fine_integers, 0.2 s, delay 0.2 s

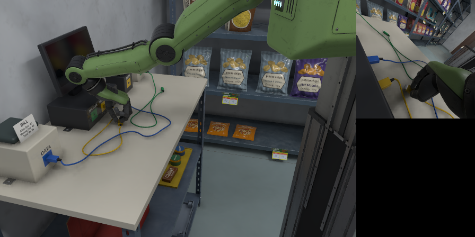R 457 -411 26, 2 -6 -100, -100 -6 -2, 3, tips 16 37 124, 23 55 125, 6 55 124, -10 40 66. Base. Camera 410 525 539, -15 -86 -49, -99 17 0
45727,-41090,2584,22707,-21294,869,287,1561,3715,12434,2296,5487,12479,640,5516,12436,-1002,4027,6592,0,0,0

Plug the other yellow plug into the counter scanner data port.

45375,-41188,2871,22650,-21221,861,496,1545,3705,12433,2327,5573,12563,640,5816,12636,-1005,4026,6556,-1,0,2
